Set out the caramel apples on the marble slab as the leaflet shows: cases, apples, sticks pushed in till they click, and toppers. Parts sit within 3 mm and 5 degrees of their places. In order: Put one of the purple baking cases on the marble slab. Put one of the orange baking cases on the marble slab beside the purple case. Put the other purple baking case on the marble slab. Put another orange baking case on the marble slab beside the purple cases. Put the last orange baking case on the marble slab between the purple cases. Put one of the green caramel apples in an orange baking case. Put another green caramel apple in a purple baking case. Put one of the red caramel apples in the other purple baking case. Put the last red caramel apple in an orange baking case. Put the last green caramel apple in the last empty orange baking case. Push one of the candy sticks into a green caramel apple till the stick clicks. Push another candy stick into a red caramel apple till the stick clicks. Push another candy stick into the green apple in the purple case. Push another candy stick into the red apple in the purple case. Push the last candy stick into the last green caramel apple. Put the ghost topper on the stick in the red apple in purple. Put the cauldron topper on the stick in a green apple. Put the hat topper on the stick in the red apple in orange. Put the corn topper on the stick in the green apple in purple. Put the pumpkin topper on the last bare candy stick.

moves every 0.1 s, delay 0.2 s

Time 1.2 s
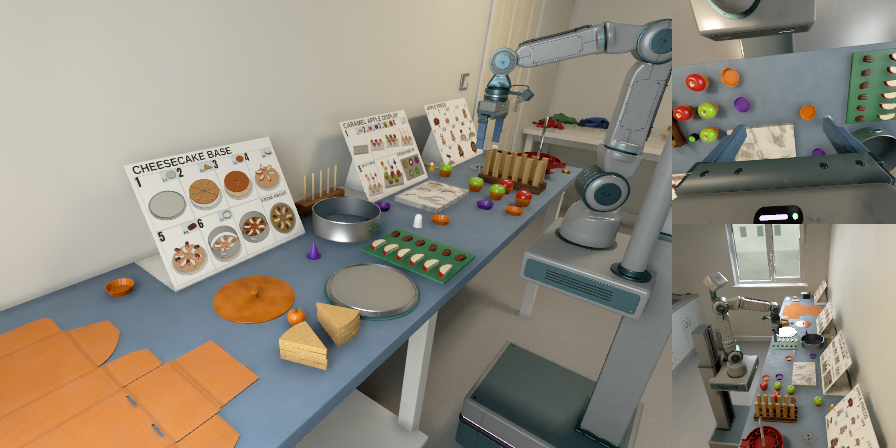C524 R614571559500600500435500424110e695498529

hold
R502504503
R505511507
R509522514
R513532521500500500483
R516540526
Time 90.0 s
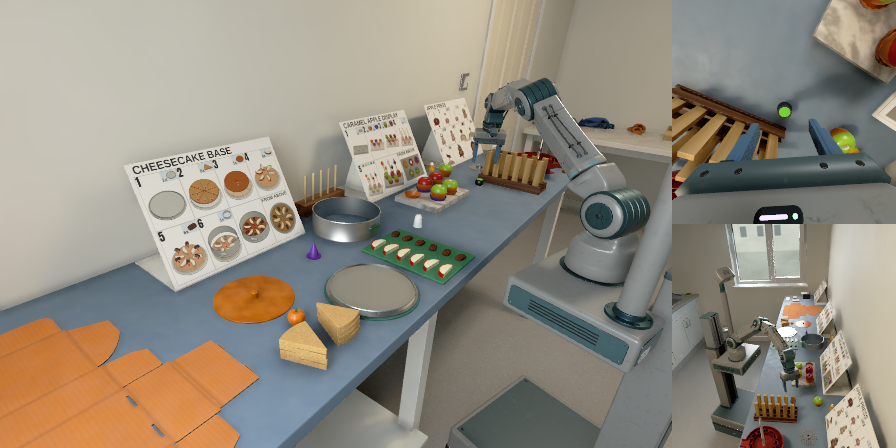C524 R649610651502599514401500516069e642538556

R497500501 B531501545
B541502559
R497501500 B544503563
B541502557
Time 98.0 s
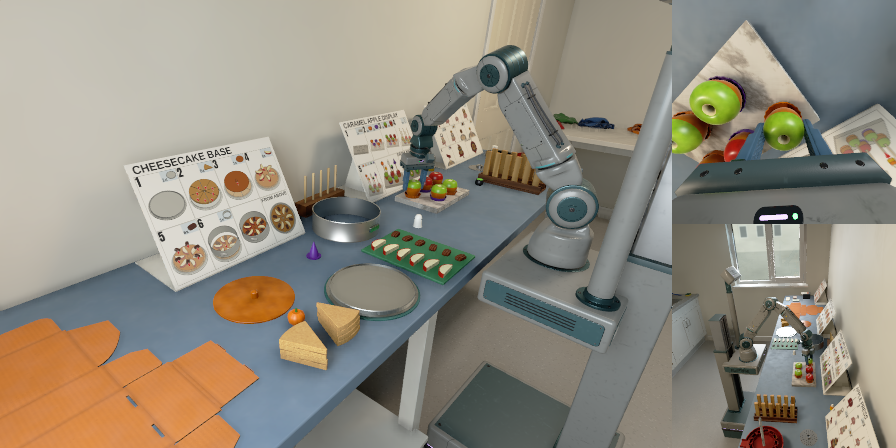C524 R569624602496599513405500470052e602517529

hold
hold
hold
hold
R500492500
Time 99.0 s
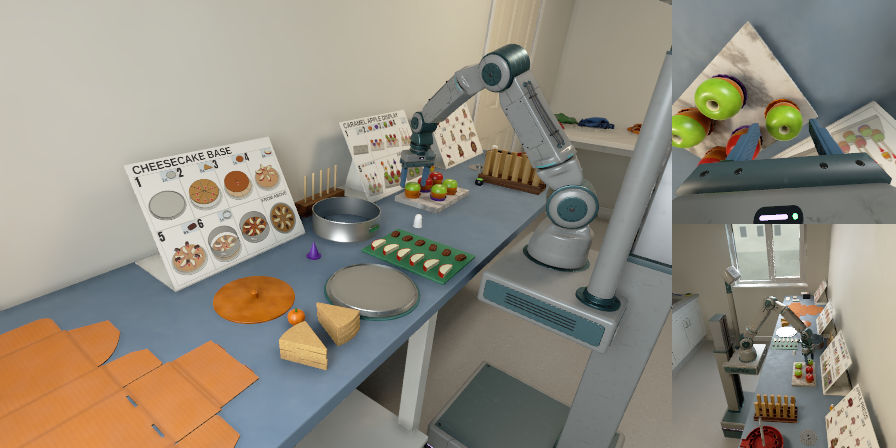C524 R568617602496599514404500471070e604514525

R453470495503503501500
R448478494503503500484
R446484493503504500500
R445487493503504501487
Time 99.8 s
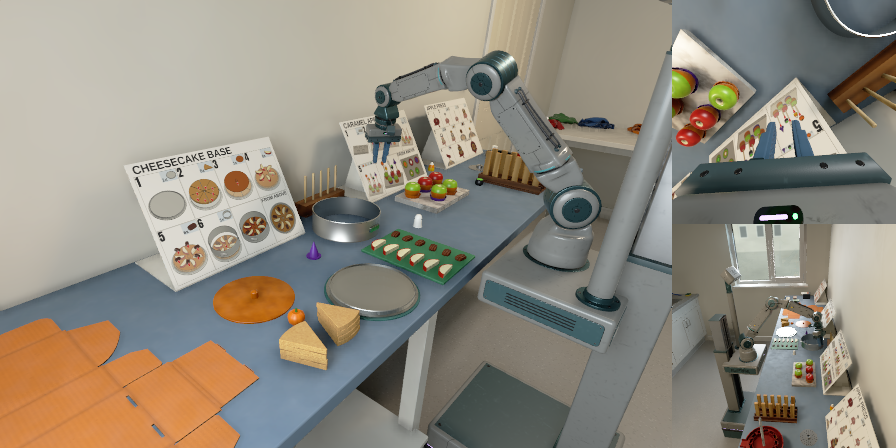C524 R531597597496597522402501480022e589524520

R447495493503503501500
R452497494502503501500
R462502496502502501500
R474505497
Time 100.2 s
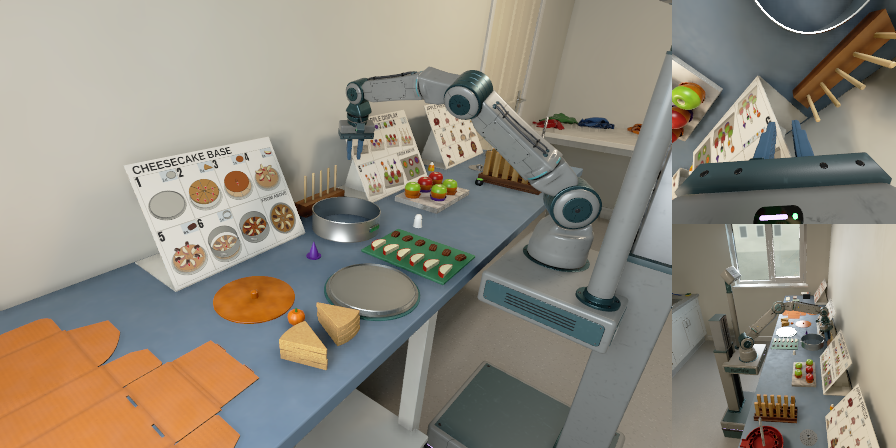C524 R509595594496597526401500485022e578538523

R487506498501501501500
R495504499
R499502500
hold
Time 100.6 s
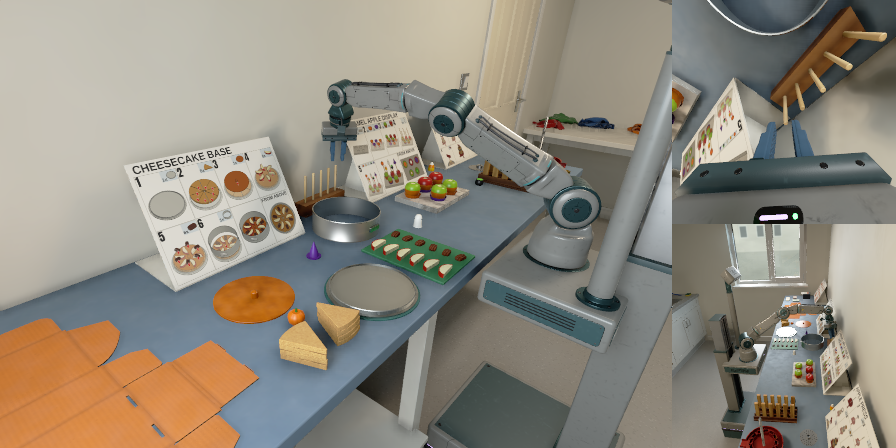C524 R500596593496596528401500487022e574545526

hold
hold
R499503507
R498508513
R499519514
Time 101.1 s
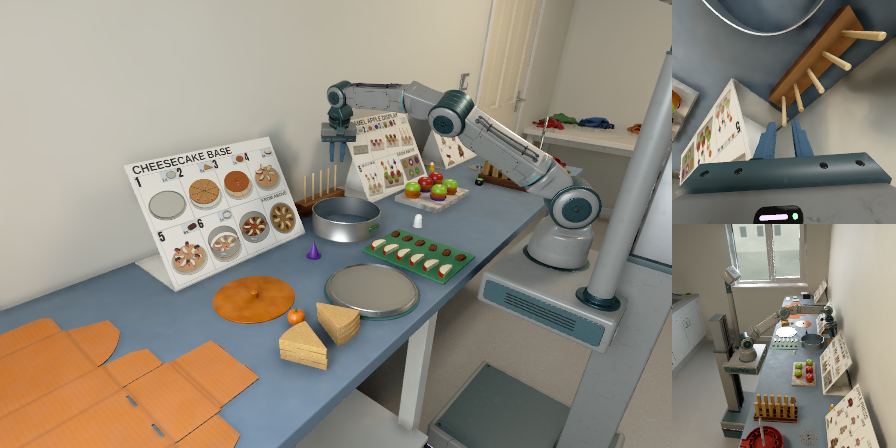C524 R500597593496596528401500487022e573545526

R499525509
R500525504
R500519502
R500512500e496504496
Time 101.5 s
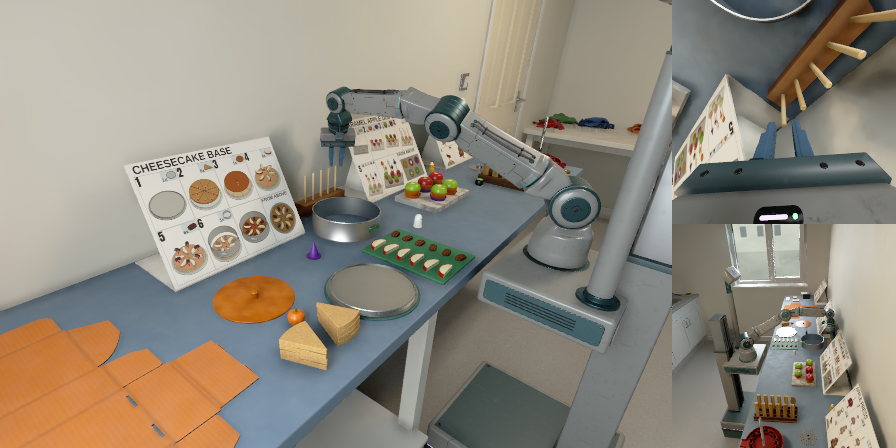C524 R499604597496596527401500487022e572550529

R500507499500500500478
R500504500
hold
hold
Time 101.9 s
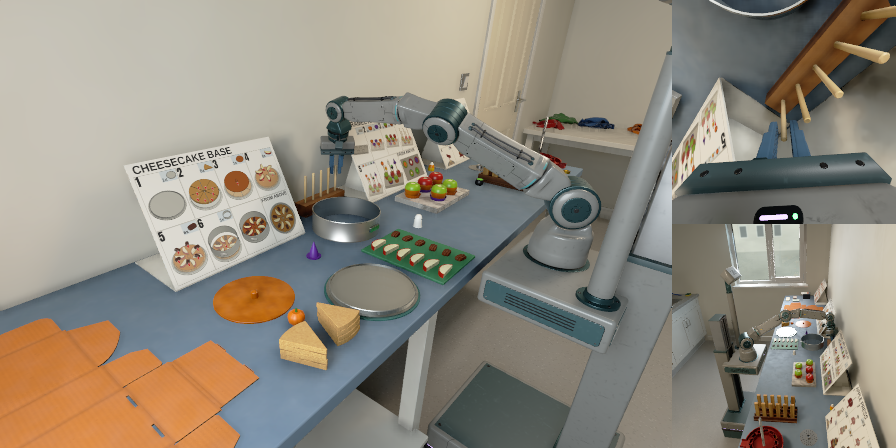C524 R499609597496596528401500487007e571551528

R500493500
R500483499
R501470499
R503462499
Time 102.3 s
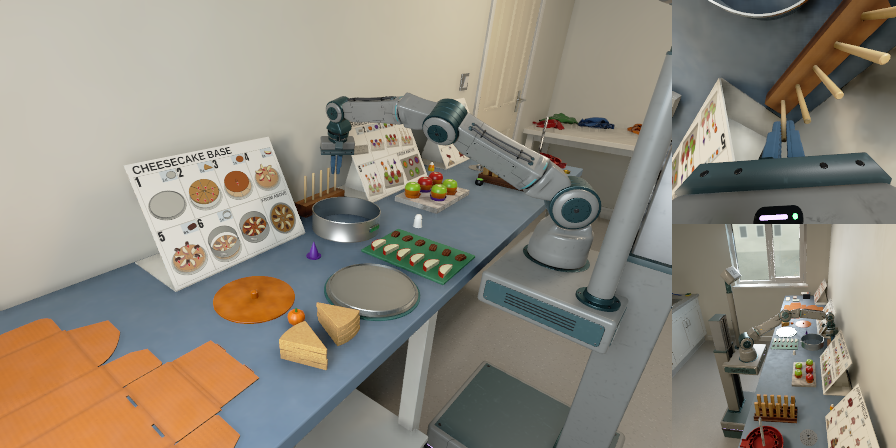C524 R499607597496596527401500487007e572550528

R508455499
R515451498
R529458496
R541469496
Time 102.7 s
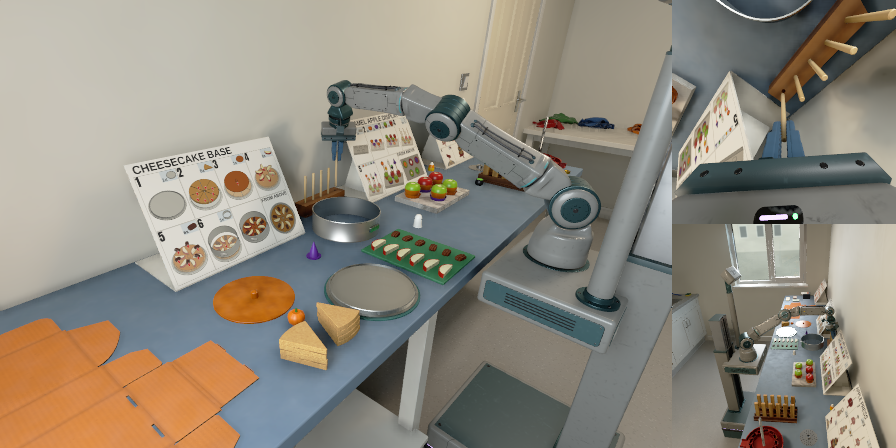C524 R501592597496596528401500487007e575545529

R552484495
R556493494
R559499493
R559499493
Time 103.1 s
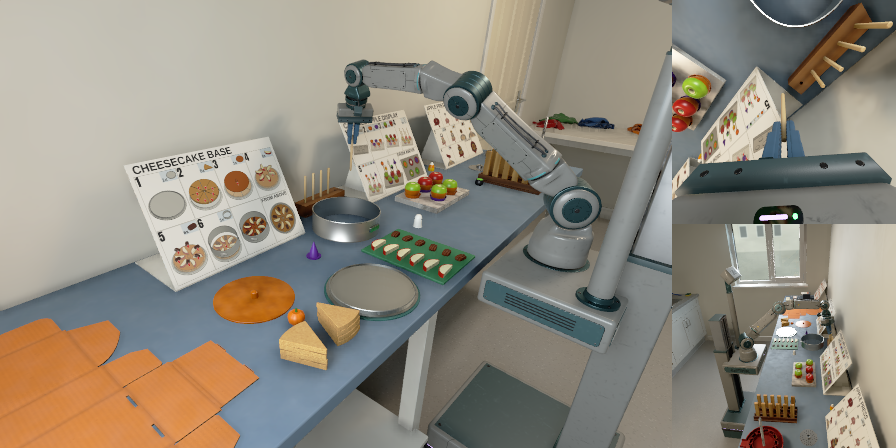C524 R518581595496596528401499487007e587525519

R559500494e537469481
R558500496
R557500497
R558499500
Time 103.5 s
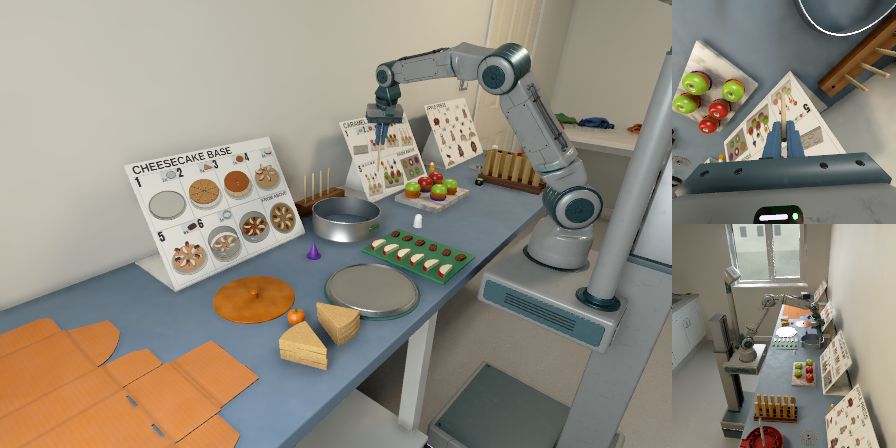C524 R542581593496596528401499486007e603512511

R559499502
R558499504
R557499508
R556500512
